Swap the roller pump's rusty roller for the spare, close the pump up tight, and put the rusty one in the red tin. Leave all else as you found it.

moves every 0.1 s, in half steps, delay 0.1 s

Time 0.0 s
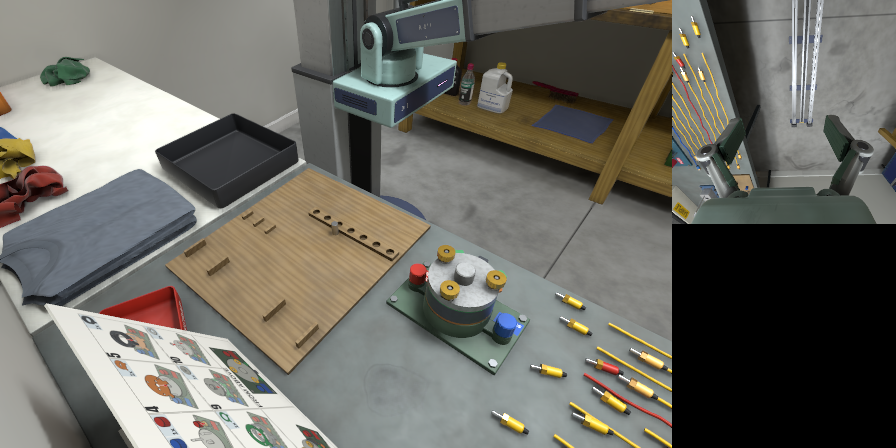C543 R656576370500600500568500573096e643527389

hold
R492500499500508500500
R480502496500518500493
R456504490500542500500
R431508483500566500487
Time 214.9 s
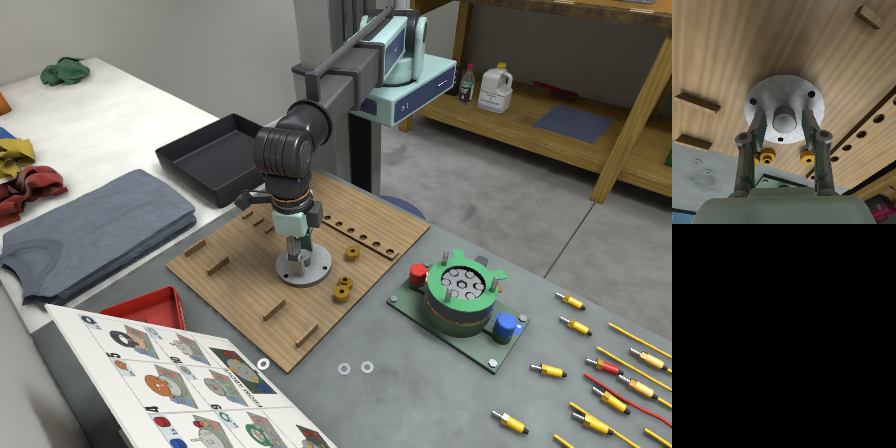C543 R475635376500600501523499597046e483580399

hold
hold
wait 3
R500488500
R500474500
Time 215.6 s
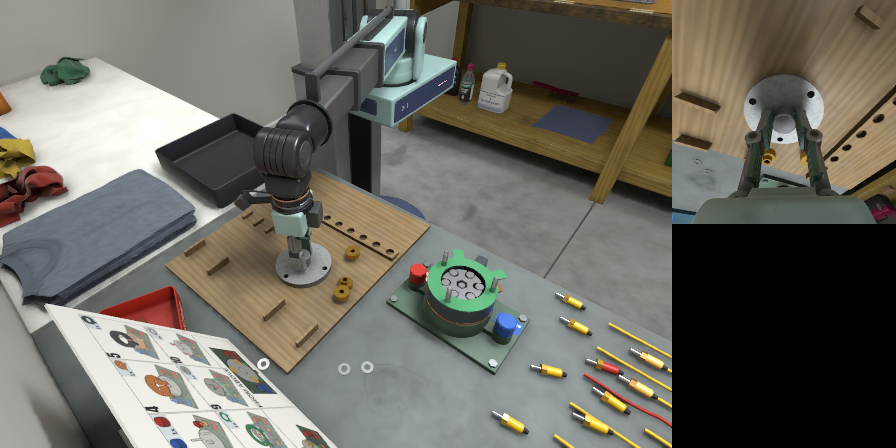C543 R475635376500600501523499597029e483580399

R500444500
R500418500
R503392499
R511380496
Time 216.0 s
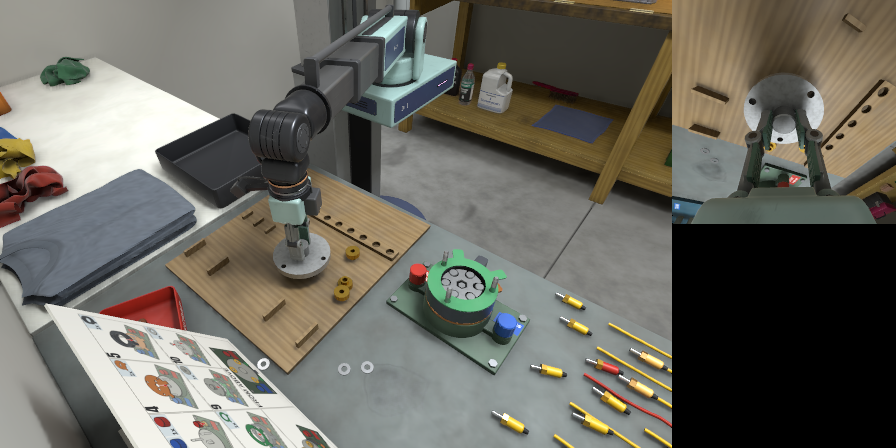C543 R475626376500600501523499597029e483574399

R530378487
R554386476
R583412464
R607440455
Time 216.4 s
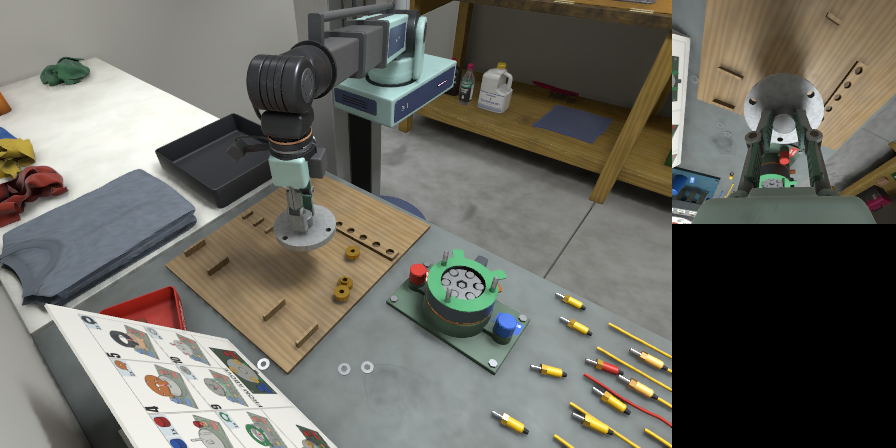C543 R481606373500600501523499597029e487557397

R623470449
R629486445
R631496444
R631498444
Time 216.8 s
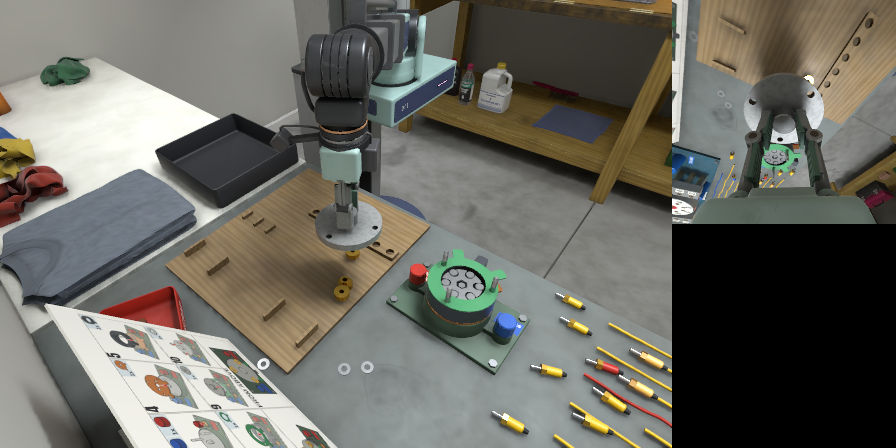C543 R503601363500600501523499597029e508550387

R631500446
R631498446
R629498445
R625500448498500499500
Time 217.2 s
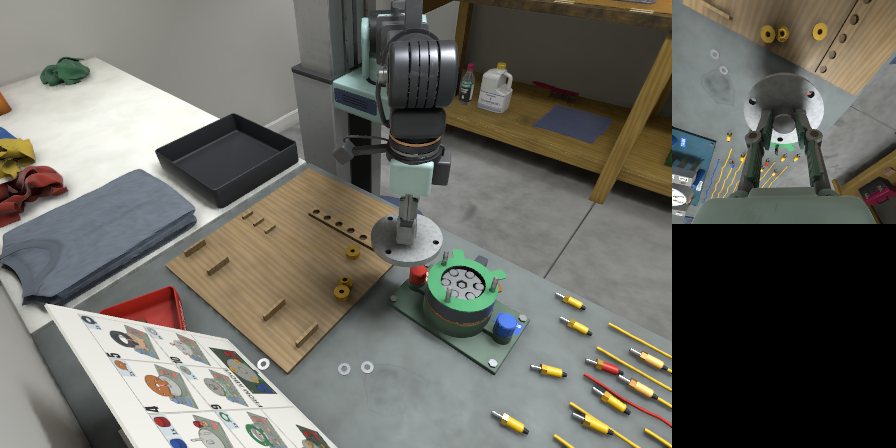C543 R523601355500600501523499597029e522550380

R607512455
R582524466
R551530478
R524530491
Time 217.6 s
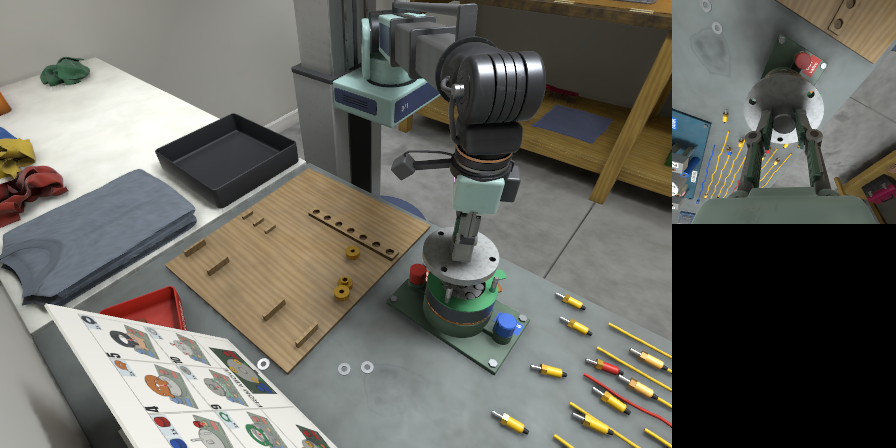C543 R540604348500600500523500597029e539551373

hold
R500508500
R500500500
hold
